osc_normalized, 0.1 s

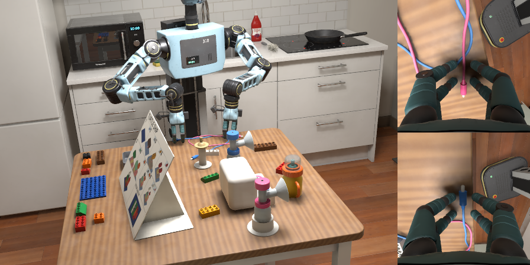R 394 -258 15, 0 0 -100, -94 34 0, 27, tips 19 -21 131, 19 22 131, -19 21 131, -19 -21 131. L 487 -46 17, -5 -8 -100, -81 58 -1, 22, tips 19 19 131, 19 -19 131, -19 -20 131, -19 19 131. Base. Camera 2220 -961 880, -84 37 -40, 43 90 -6

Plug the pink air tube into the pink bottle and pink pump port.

[0.000, 0.000, 0.000, 0.000, 0.000, 0.000, 0.67, 0.000, 0.011, 0.000, 0.000, -0.014, -0.004, 0.000, -0.010, 0.000, 0.000, 0.010, 0.000, 0.000, 0.000, 0.000, 0.000, 0.000, 0.000, 0.76, 0.000, -0.010, 0.000, 0.000, 0.017, 0.000, 0.000, 0.000, 0.000, 0.000, -0.006, 0.000, 0.000, 0.000, 0.000]
